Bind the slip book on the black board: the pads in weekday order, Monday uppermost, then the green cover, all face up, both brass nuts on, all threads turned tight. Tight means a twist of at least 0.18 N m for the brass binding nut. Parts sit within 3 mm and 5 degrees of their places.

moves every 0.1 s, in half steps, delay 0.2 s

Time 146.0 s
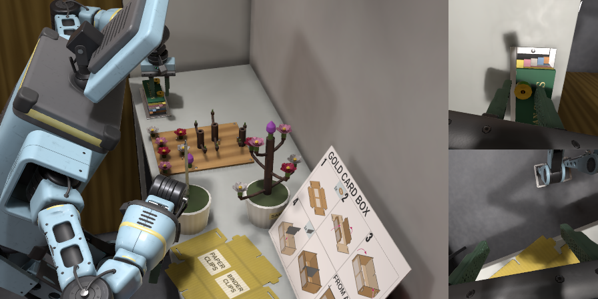C537 R458780508480598499494500600110e436738440 L445783702500600500401500485036e370720721

L500500500500436500500
L500500500500476500500
hold
L500500500
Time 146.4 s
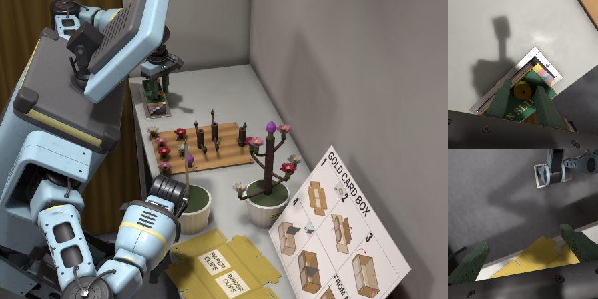C537 R458780508480598499494500600110e436738440 L445783702500600500433500426036e370720721

L500500500500502500479
hold
hold
hold
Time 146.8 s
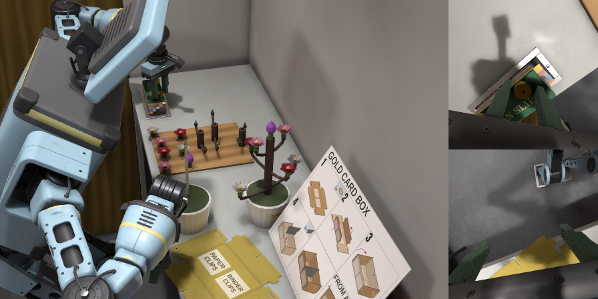C537 R458780508480598499494500600110e436738440 L445783702500600500434500425029e370720721

L500500500500506500500
L498500500500542500500
L498500500500580500500e496502500
L500500500500600500500
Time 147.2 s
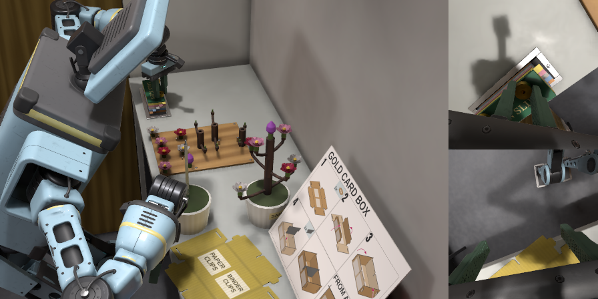C537 R458780508480598499494500600110e436738440 L445783703500600500433500426023e370720721

L500500500500604500500
L500500500500604500500e500500500
L500500500502604500500
L500500500502604500500e496504501
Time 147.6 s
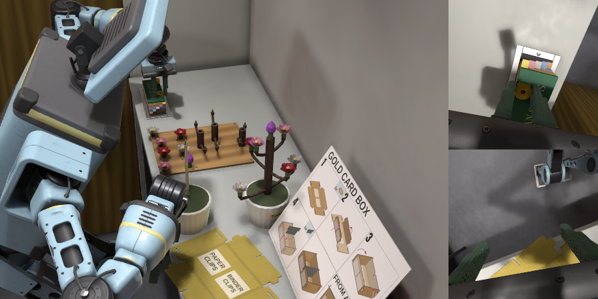C537 R458780508480598499494500600110e436738440 L445783703500600500401500484023e370720721

L500500500500604500500
L500500500500604500500
L500500500502604500500e500502500
L500500500502604500500
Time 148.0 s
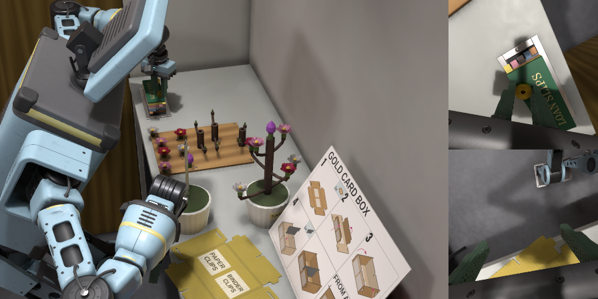C537 R458780508480598499494500600110e436737440 L445783703500600500418500557023e370720721

L500500500502604500500
L500500500502604500500e502502500
L500500500502604500500
L502500500502604500500
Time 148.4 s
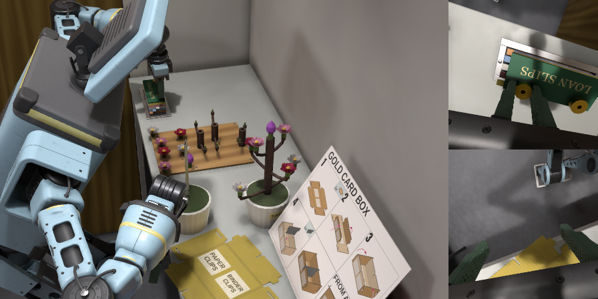C537 R458780508480598499494500600110e436738440 L445783703500600500480500598023e370720721

L502500498502604498500e500500500
L500500498502604498500
L500500498502604498500e496504500
L500500498502604498500
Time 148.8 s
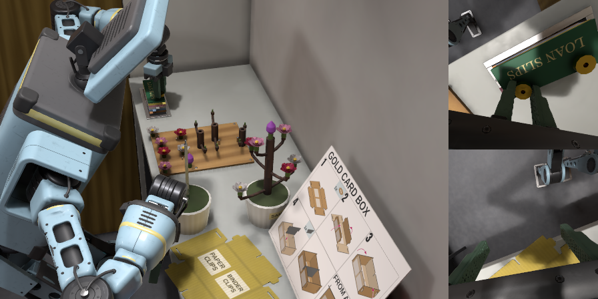C537 R458780508480598499494500600110e436738440 L445783703500600500553500585023e370720721

L500500498502602498500
L500500498500588500500e502502500
L500500498500570500500
L500500498500546500500
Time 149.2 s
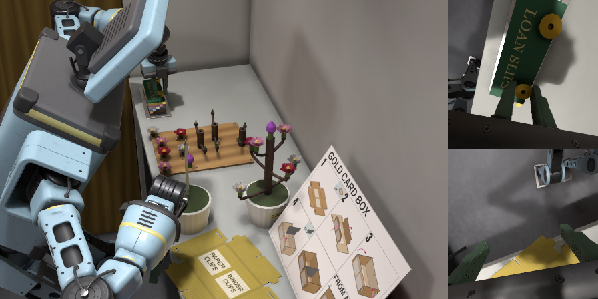C537 R458780508480598499494500600110e436738440 L445783703500600500597500525023e370720721

L500500498500526500500
L500500498500516500500
L500500498500514498500
L500500498500514498500
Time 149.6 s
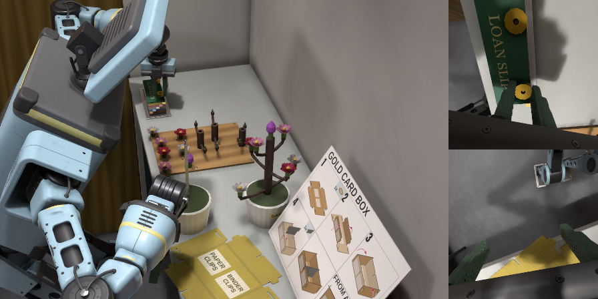C537 R458780508480598499494500600110e436738440 L445783703500600500599500489023e370720721

L500500498500514500500
L500500498500514500500
L500500498500512500500
L500500498500510500500
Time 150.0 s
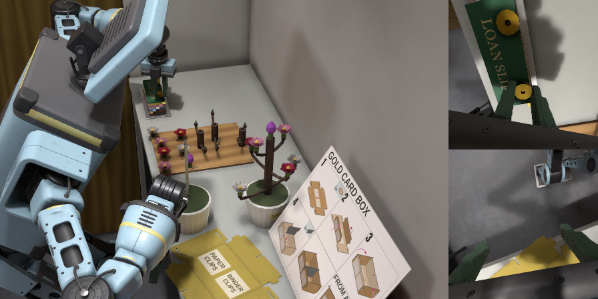C537 R458780508480598499494500600110e436738440 L445783703500600500598500479023e370720721

L500500498500508500500
L500500498500508500500
L500500498500510500500
L500500498500516500500
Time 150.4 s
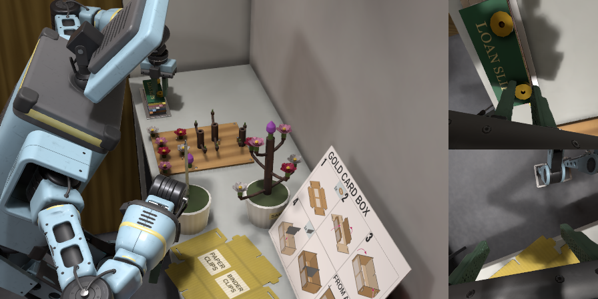C537 R458780508480598499494500600110e436738440 L445783703500600500596500472023e370720721

L500500498500522500500e500504500
L500500498500526500500
L500500498500528498500
L500500498500528498500
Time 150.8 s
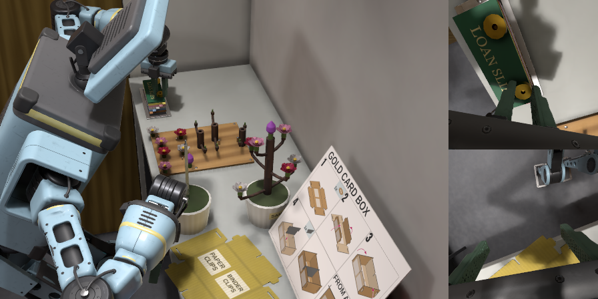C537 R458780508480598499494500600110e436738440 L445783703500600500592500462023e370720721

L500500498500526500500
L500500498500526500500
L500500500500496500500
hold
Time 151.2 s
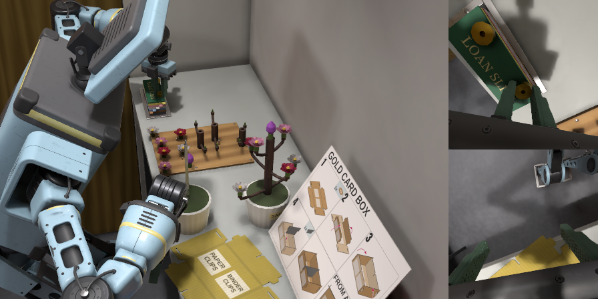C537 R458780508480598499494500600110e436738440 L445783703500600500584500446024e370720721

hold
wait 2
L500500500500500500500
L500500500500502500500
hold
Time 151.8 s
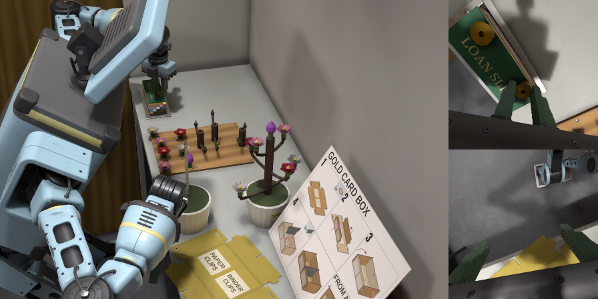C537 R458780508480598499494500600110e436738440 L445783703500600500585500447024e370720721

L500500500500504500500
hold
hold
hold
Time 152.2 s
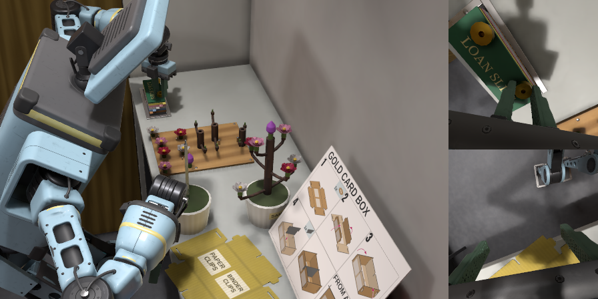C537 R458780508480598499494500600110e436738440 L445783703500600500584500446024e370720721

L500500500500504500500
hold
L500500500500504500500
hold
hold
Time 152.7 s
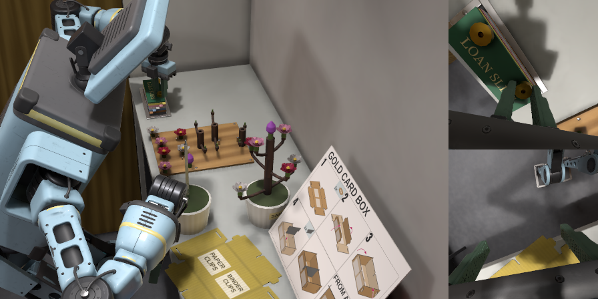C537 R458780508480598499494500600110e436738440 L445783703500600500583500445024e370720721

L500500500500504500500
hold
hold
L500500500500510500500
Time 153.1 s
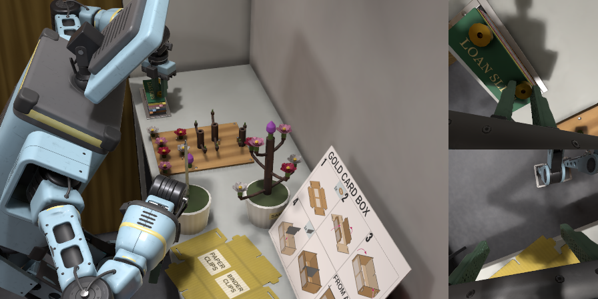C537 R458780508480598499494500600110e436738440 L445783703500600500583500443024e370720721

L500500500500518500500
L500500500500524500500
L500500500500496500500
hold
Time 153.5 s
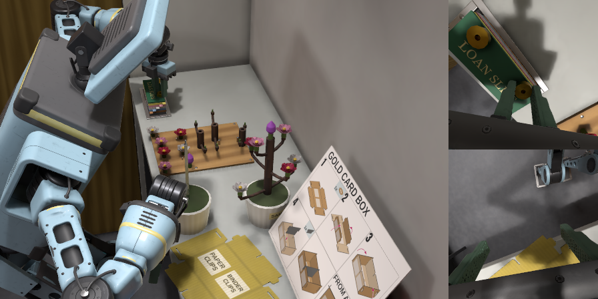C537 R458780508480598499494500600110e436738440 L445783703500600500579500439024e370719721

hold
hold
hold
L500500500500498500536
hold
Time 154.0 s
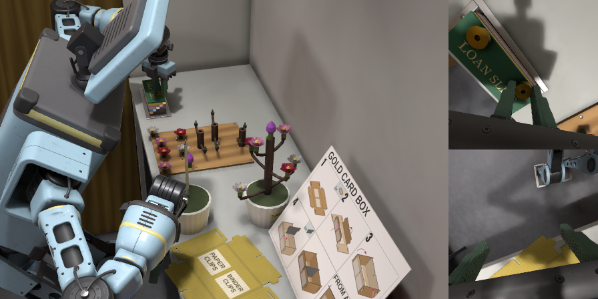C537 R458780508480598499494500600110e436738440 L445783703500600500581500441024e370719721

hold
hold
hold
hold
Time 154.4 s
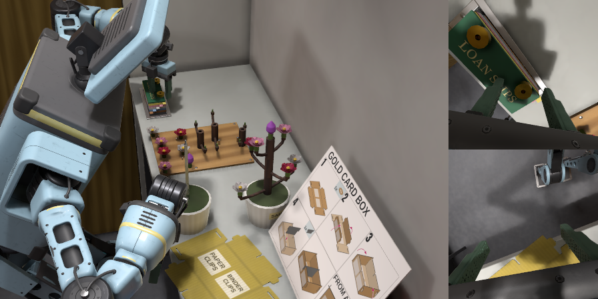C537 R458780508480598499494500600110e436738440 L445783703500600500581500442060e370719721

L500496500
L500486500
L500470500
L500452500
L509436505
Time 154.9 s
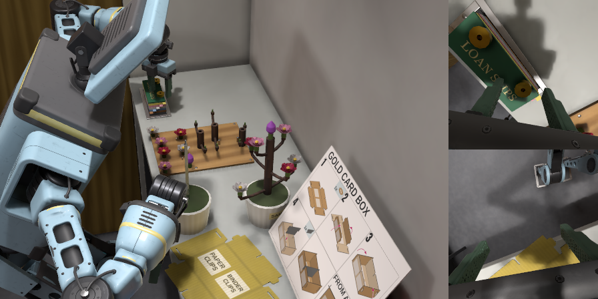C537 R458780508480598499494500600110e436738440 L445781703500600500581500442060e370719721

L527428511e527514511
L540430517
L546440520
L538456517498500500500
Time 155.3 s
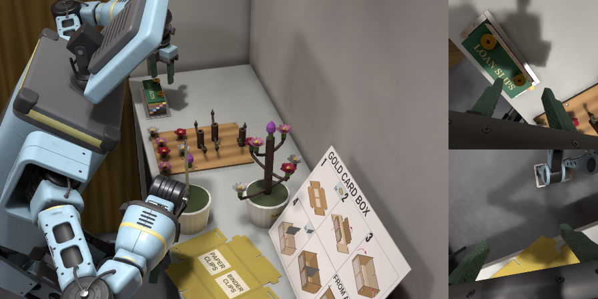C537 R458780508480598499494500600110e436738440 L449767704500600501581500442060e372720722

L527472513
L515484508500500500500
hold
hold
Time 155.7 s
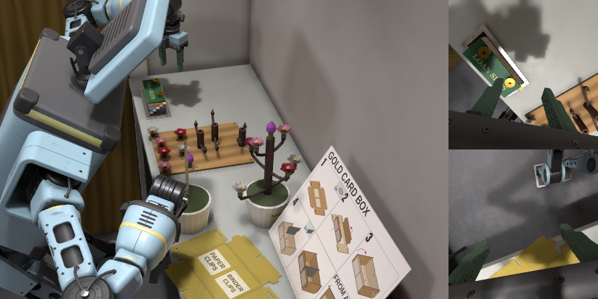C537 R458780508480598499494500600110e436738440 L456759708500600500581500442060e382722724

hold
hold
L500500500
hold
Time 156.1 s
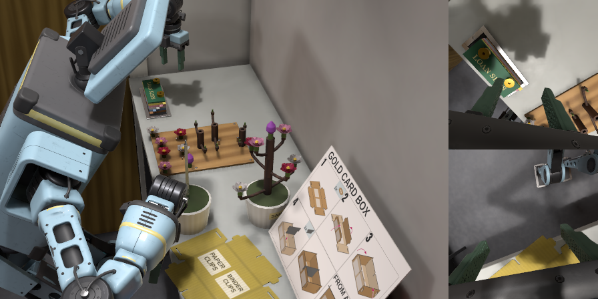C537 R458780508480598499494500600110e436738440 L456758708500600500581500442060e383722724

hold
hold
hold
hold
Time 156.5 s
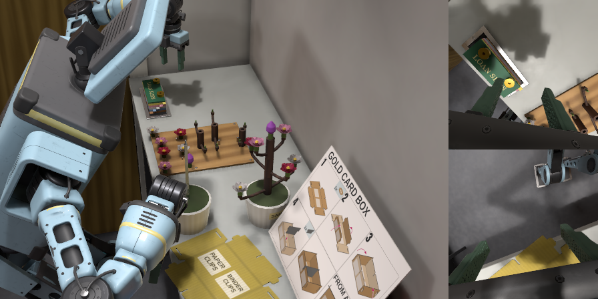C537 R458780508480598499494500600110e436738440 L456758708500600500581500442060e383722724

done
